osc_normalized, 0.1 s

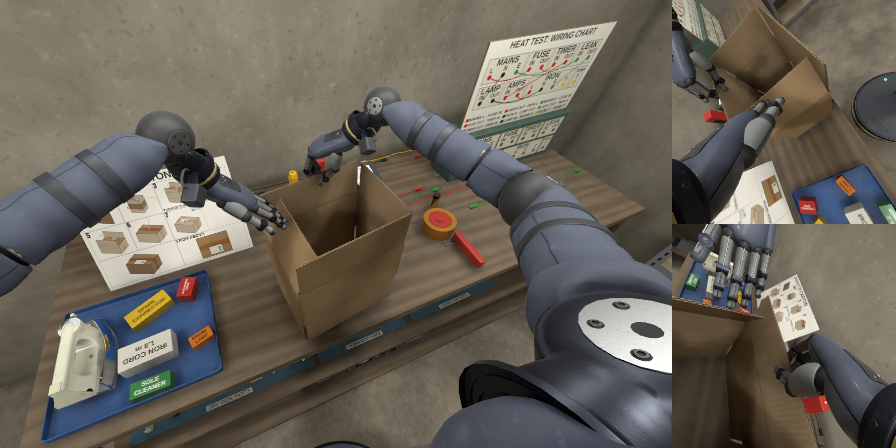R 626 -273 322, 5 6 -100, 58 81 8, 0, tips 25 54 118, 20 68 124, 5 47 125, -12 54 122, -28 87 110. L 543 -35 334, 1 33 -94, 1 94 33, 30, tips 55 -104 75, 27 -143 97, 4 -153 102, -18 -145 97, -40 -123 85. Base. Head -28 48. Camera 120 -38 781, 59 -32 -74, -47 -88 0

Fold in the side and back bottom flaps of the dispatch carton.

[0.000, 0.000, 0.000, 0.000, 0.000, 0.000, 1.00, 0.000, 0.000, 0.000, 0.000, 0.000, 0.000, 0.000, 0.000, 0.000, 0.000, 0.000, 0.000, 0.000, 0.000, 0.000, -0.006, -0.001, -0.009, 0.000, 0.000, 0.000, 0.33, 0.000, 0.000, 0.000, 0.000, 0.000, 0.000, 0.001, -0.009, -0.009, 0.000, 0.000, 0.000, 0.000, 0.000, 0.000, 0.000, 0.000, 0.000, 0.000, 0.000]
